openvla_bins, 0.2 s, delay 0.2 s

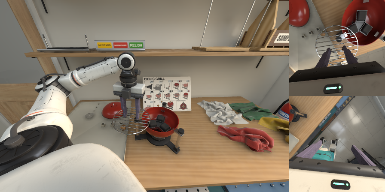R 308 134 27, 0 87 50, 64 38 -66, 128. L -65 95 481, -1 87 50, 98 12 -19, 53. Base. Head 50 30. Camera 1388, 0 -87 -50

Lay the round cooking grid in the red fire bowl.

128 128 128 128 128 128 255 165 124 140 128 135 132 86 128 128 128 128 128
